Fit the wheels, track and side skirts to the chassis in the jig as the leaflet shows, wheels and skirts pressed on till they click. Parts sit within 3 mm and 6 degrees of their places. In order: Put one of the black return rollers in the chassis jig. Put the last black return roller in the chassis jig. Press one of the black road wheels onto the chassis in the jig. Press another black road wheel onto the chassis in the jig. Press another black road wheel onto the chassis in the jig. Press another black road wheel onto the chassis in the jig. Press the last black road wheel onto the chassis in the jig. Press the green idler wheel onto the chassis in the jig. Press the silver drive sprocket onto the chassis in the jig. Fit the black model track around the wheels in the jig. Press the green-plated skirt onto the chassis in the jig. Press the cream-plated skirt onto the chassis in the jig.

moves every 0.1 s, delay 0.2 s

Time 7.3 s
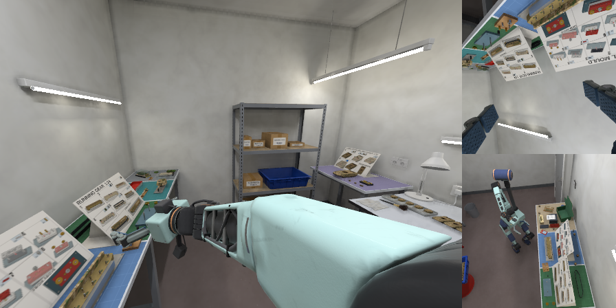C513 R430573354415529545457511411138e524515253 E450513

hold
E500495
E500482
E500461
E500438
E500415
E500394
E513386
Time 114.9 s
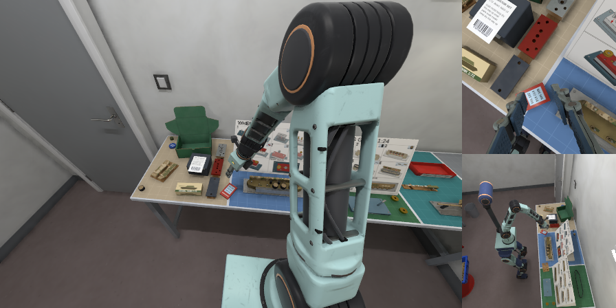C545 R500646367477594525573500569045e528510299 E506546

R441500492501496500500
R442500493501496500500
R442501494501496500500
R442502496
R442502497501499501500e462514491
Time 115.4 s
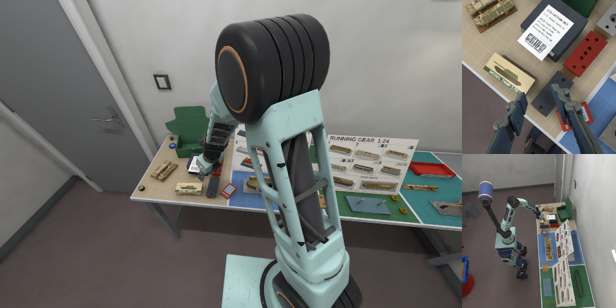C545 R467646362476594523567499574045e511513296 E506546

R442502498e462516490
R442503500502500501500
R442504502
R442504501
R441504501502501501500
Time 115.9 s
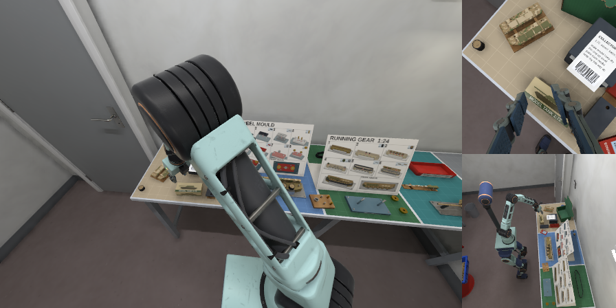C545 R435648361475594524566498575045e490521291 E506546

R441505501502502502500
R441505501502502502500
R443505502502503502500
R444509502502503503500
R446515501502504503500
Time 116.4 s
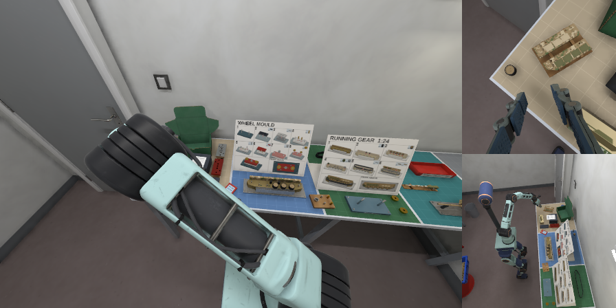C545 R402650361475593527569498573045e471537287 E506546

R459527502502509503500
R472536501503512504500
R486535501503511504500e484535490
R495526501502508504500
R500514502
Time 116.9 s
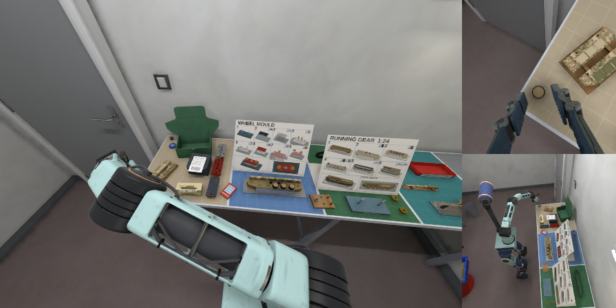C545 R380663361475591533579499562045e457561285 E506546

hold
hold
R501500500500501500500
hold
R500500500
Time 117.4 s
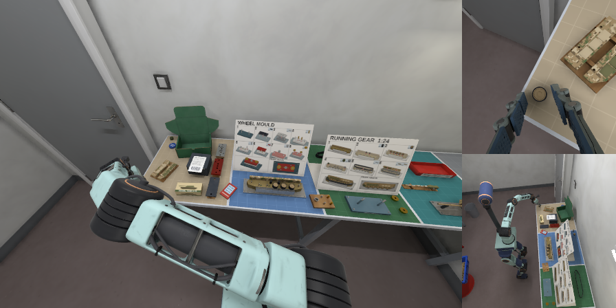C545 R379668362475590536582500557045e454567283 E506546

R500501500
R500508500
R499517499
R499519499
R500516500
R500509501
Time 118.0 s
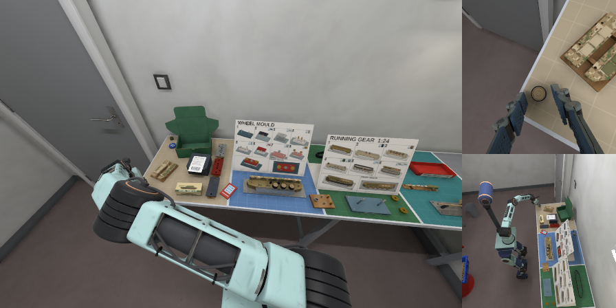C545 R379673362475590536582500557045e453571283 E506546

hold
hold
R500500499500500500460
R500500499500500500460
R500500500500500500460
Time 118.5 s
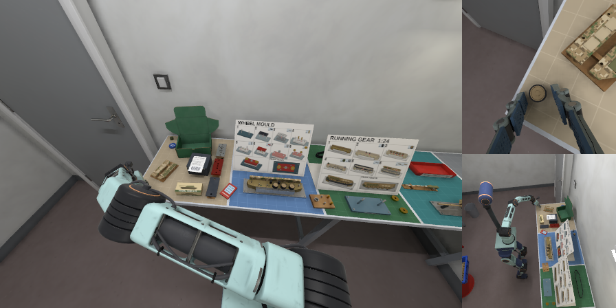C545 R379677362475590536582500557045e453573284 E506546

R500500500500500500465
R500500500
hold
hold
hold
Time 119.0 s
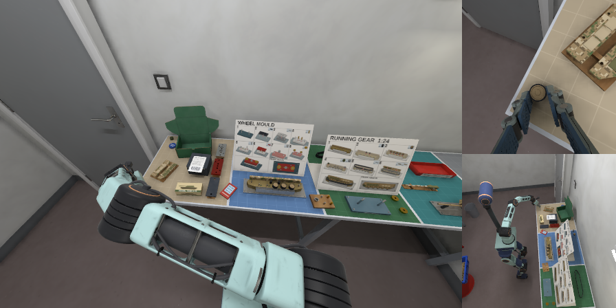C545 R379677362475590536582500557028e453573284 E506546

R500487500
R500473500
R501457500
R504450501
R515453501500506500500
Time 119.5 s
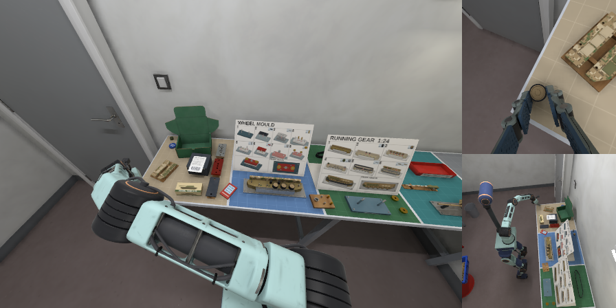C545 R379669362475590536582500557027e454569283 E506546

R530464502500514500500
R545480502500521499500e503477475
R556490503500526499500e501483473
R561495504500527499500e501487476
R562496504500527499500e500491480
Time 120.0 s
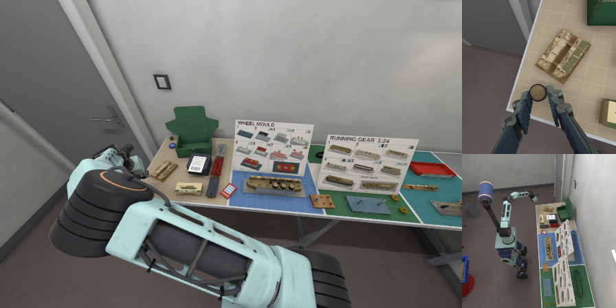C545 R395650362484590541593501536027e458551275 E506546

R561496503499528499500e500494484
R561497503499528499500e500497487
R562497503500528499500
R563497502500528499500
R562497501500527499500
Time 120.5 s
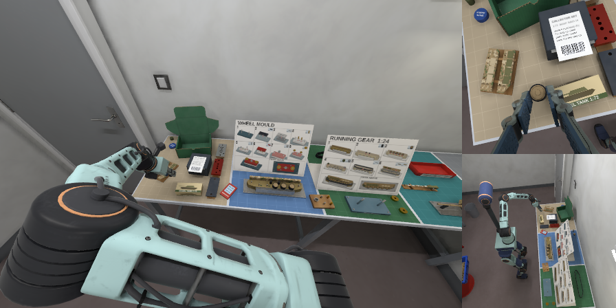C545 R429648364505590542599501485027e459545265 E506546

R561498502500525499500
R561498501500520499500
R562499500500515499500e505493504
R561499499500510499500e508489506
R561500499500506499500e511485509
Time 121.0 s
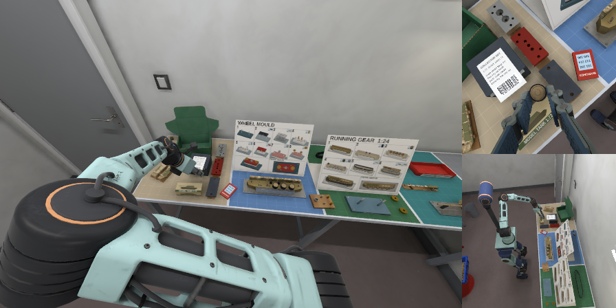C545 R463647365523591535583501444027e461542264 E506546

R560500498500505499500
R561501498500505499500
R560501497500504499500
R561501497500504499500
R561501497500504499500
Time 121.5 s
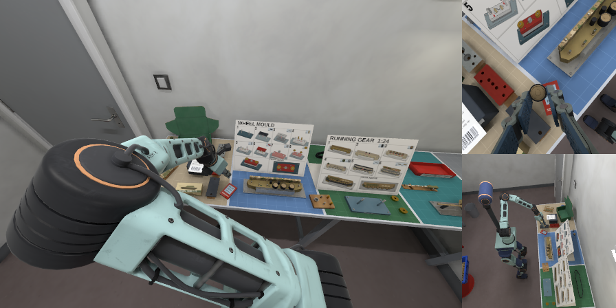C545 R496647364527590533576500435027e468533270 E506546

R560502497500504499500
R560502496500505499500
R560503496500505499500
R555510496500504499500
R545518497500503500500
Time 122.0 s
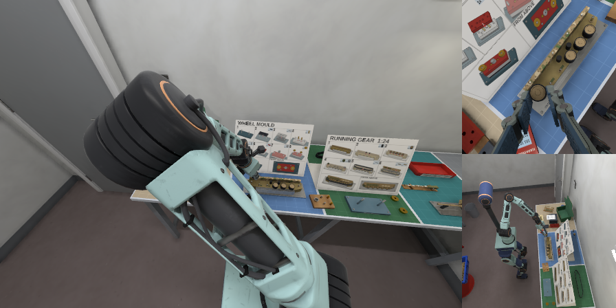C545 R530648362531590531571500429027e482524283 E506546

R527523498500502500500
R511523499
R502514499
hold
hold
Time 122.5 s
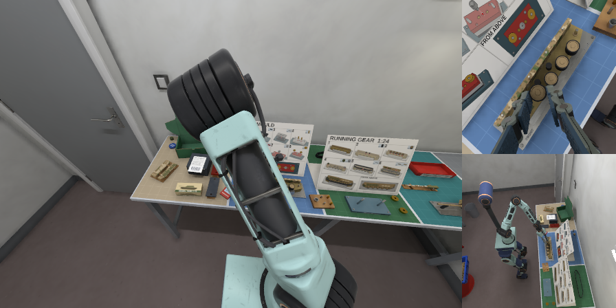C545 R547658361532590529568500426027e495523300 E506546

hold
R498507500
R496513500
R497512500
R499508499
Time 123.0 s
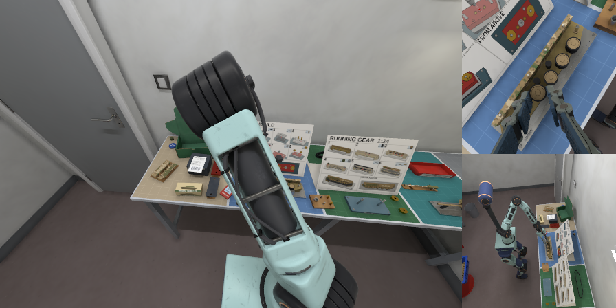C545 R546661361532590529568500427027e496523302 E506546

R500506499
R500505500
R500504500
R500504500
hold
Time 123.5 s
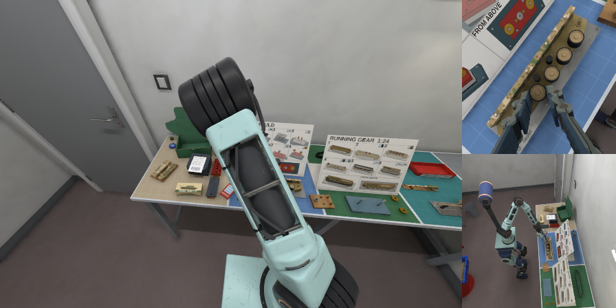C545 R545665361532590530568500427027e497526306 E506546

R500501500
hold
hold
R500503500
R500507500
R500508500
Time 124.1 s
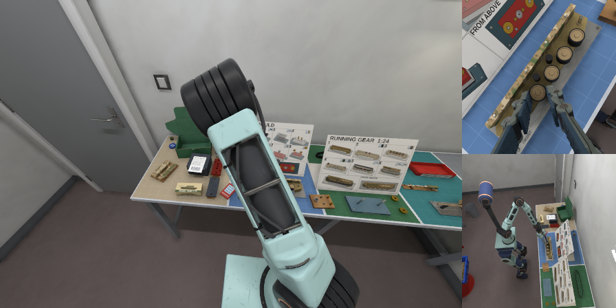C545 R545666361532590530568500427027e497526307 E506546

R500507499
R500508499
R500509499
hold
R500507500
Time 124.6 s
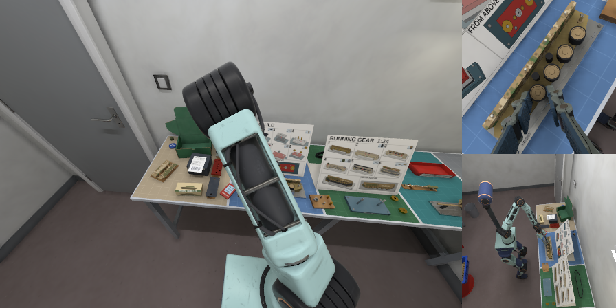C545 R545668362533589531568500427027e497528309 E506546

R500503500
R500499499
R500498499
hold
hold
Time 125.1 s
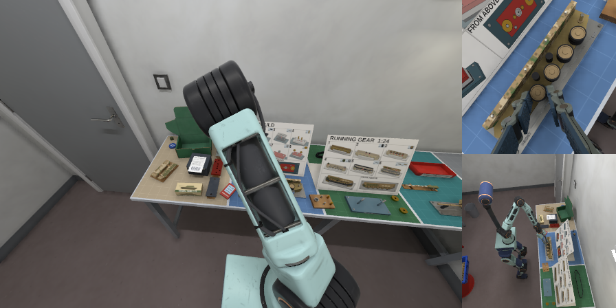C545 R545667361532590530568500427027e497527308 E506546

R500500500500500500500
hold
hold
hold
R500500499500500500510
R500500499500500500507
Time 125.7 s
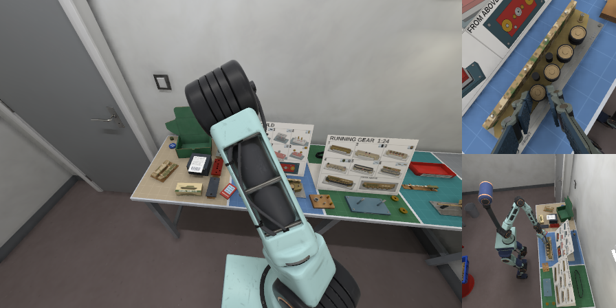C545 R545667361532590530568500427027e498527308 E506546

hold
hold
hold
hold
R500489501
R500477501500500500506
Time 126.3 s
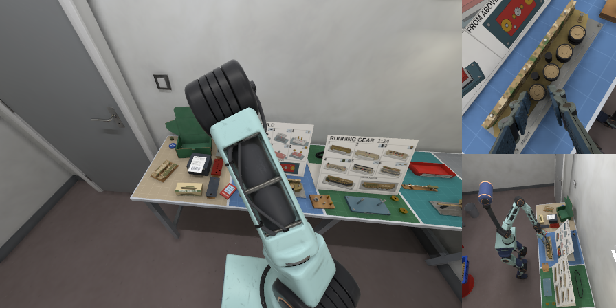C545 R545667361532590530568500427035e498527308 E506546

R500468500
R500464500
R500469500
R500478500
R500490501
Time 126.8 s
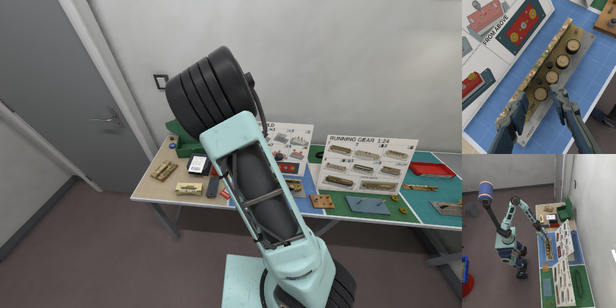C545 R545654361531590530568501427041e495521297 E506546

R500497501
hold
hold
hold
B500501500
